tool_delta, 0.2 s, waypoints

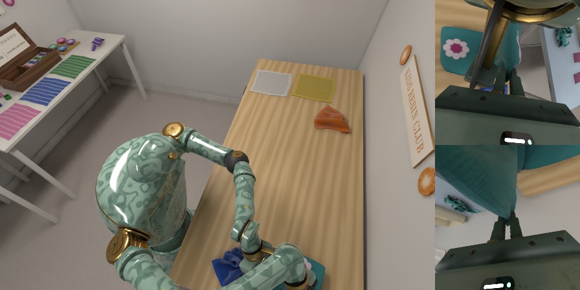R 192 862 24, 30 80 -52, 67 22 71, 11. L 85 864 103, 31 80 -52, -66 -21 -72, 10. Base. Camera 1894, -7 80 60, 100 8 0

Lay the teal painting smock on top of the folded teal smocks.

R507514507505500499495 L493486508495500499496 B500500500
